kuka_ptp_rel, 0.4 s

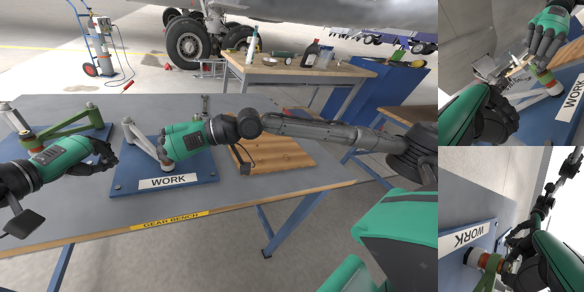R joints 88 79 -81 132 98 -24 -84, 497 -117 86, 81 24 -53, -28 96 1, 6, tips 14 31 124, 16 58 124, 7 45 63, -10 43 56, -22 42 51. L joints -66 125 63 119 -12 -10 103, 532 10 56, 36 -47 -80, -48 65 -60, 0, tips 15 -41 123, 21 -51 125, 4 -50 125, -12 -51 122, -27 -53 110. Torso joints 179. Base. Head -31 30. Camera 169 -46 372, 63 -45 -64, -51 -86 11

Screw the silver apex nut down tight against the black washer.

R: PTP_REL {A1 0.34, A2 -0.11, A3 -0.90, A4 2.74, A5 -18.50, A6 0.73, A7 19.86}
R: GRIP(0.0)
R: SET_thumb({thumb_x 2.3, thumb_y 0.4, thumb_z -0.9})
